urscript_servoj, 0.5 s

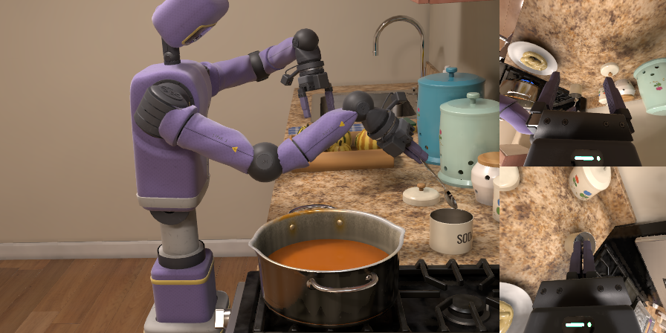R joints 60 8 -19 70 19 -75 133, 574 -112 183, 73 14 -67, 64 -49 59, 2. L joints 91 56 -67 109 96 -96 4, 362 160 228, 16 -20 -97, 77 63 0, 68. Torso joints 446. Camera 378 -1395 591, -12 94 -31, 99 11 -7
servoj([1.0462, 0.1401, -0.3289, 1.2196, 0.3315, -1.3055, 2.3134]) # right
rq_move(247) # right
servoj([1.5944, 0.9760, -1.1692, 1.9081, 1.6712, -1.6708, 0.0624]) # left
rq_move(0) # left
set_torso([0.446])

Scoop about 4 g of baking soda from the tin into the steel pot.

servoj([1.0420, 0.1443, -0.3270, 1.2290, 0.3332, -1.3098, 2.3125]) # right
rq_move(255) # right
servoj([1.5957, 0.9716, -1.1693, 1.9107, 1.6715, -1.6718, 0.0700]) # left
